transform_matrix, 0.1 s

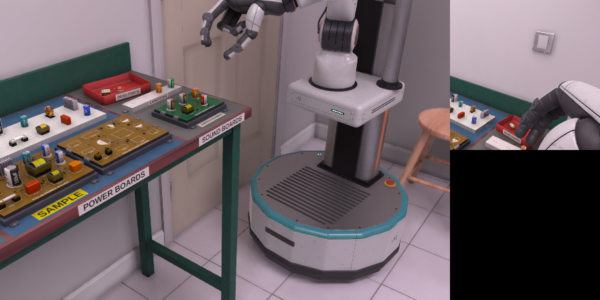R 659 14 993, 55 -21 -81, 23 -89 39, 45, tips 21 34 176, 34 100 178, 9 100 178, -14 57 94, -30 55 84. Camera 1552 881 1377, -64 -60 -48, -69 72 1
matrix: 0.805 0.230 0.548 0.659 0.399 -0.892 -0.211 0.014 0.440 0.388 -0.810 0.993; gripper: 0.045; thumb: 0.021 0.034 0.176; index: 0.034 0.100 0.178; middle: 0.009 0.100 0.178; ring: -0.014 0.057 0.094; little: -0.030 0.055 0.084

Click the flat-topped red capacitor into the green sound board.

done
